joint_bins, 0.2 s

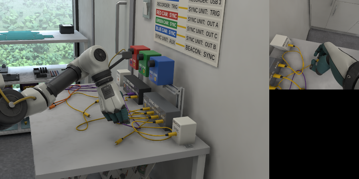R joints 7 31 104 0 -106 139, 416 -493 79, 51 -8 -85, -59 -75 -28, 5, tips 18 33 107, 18 62 108, 6 44 74, -10 40 66, -21 39 59. Torso joints 359. Base. Camera -299 -1112 494, 73 61 -31, 65 -76 3

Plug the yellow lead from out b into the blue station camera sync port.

127 133 128 136 133 114 17 128 128 128 128 128 128 128 128 128 128 128 128 128 128 128 128 128 128 128
